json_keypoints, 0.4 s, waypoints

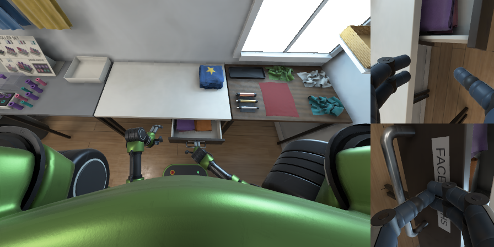R 337 -85 717, 77 -2 -64, 64 -1 77, 0, tips 0 -6 144, 12 2 145, -12 2 146. L 370 169 866, 63 -31 -71, -75 1 -67, 55, tips 0 37 145, 12 -35 146, -12 -35 147. Base. Head 0 66. Camera 90 0 1640, 41 0 -91, 0 -100 0
{"right": {"points": [244.9, -83.1, 794.5, 330.3, -84.9, 709.6, 343.2, -85.2, 724.9], "thumb": [0.0, -5.5, 144.1], "index": [11.5, 2.3, 145.3], "middle": [-11.5, 2.1, 145.6]}, "left": {"points": [294.3, 206.6, 951.7, 341.9, 169.3, 841.5, 398.0, 168.9, 891.5], "thumb": [0.0, 36.8, 145.3], "index": [11.5, -35.5, 146.4], "middle": [-11.5, -35.4, 146.5]}, "base": [0.0, 0.0, 0.000], "head": [-0.001, 1.149]}

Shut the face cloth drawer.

{"right": {"points": [282.4, -82.6, 791.8, 371.1, -84.5, 710.3, 383.3, -84.8, 726.1], "thumb": [0.0, -3.6, 144.0], "index": [11.5, 4.0, 146.0], "middle": [-11.5, 2.4, 146.5]}, "left": {"points": [294.8, 206.6, 951.6, 342.2, 169.4, 841.1, 398.7, 168.9, 891.4], "thumb": [0.0, 37.3, 145.5], "index": [11.5, -35.3, 146.5], "middle": [-11.5, -35.2, 146.6]}, "base": [0.0, -0.8, 0.000]}
